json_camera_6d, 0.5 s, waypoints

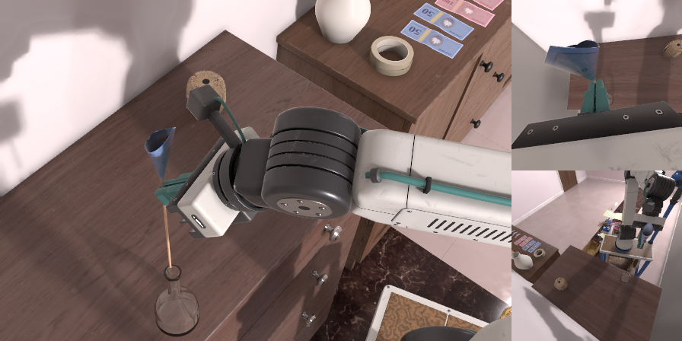R -96 25 725, -65 13 75, 49 -68 55, 1. Camera 956, 5 -60 -80
{"arm": {"position": [-0.096, 0.025, 0.725], "rotation": [-0.583, -0.719, -0.378, 0.487, -0.682, 0.545], "gripper": 0.001}}

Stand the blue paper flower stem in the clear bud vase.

{"arm": {"position": [-0.102, 0.085, 0.807], "rotation": [-0.587, -0.715, -0.380, 0.488, -0.687, 0.538], "gripper": 0.000}}
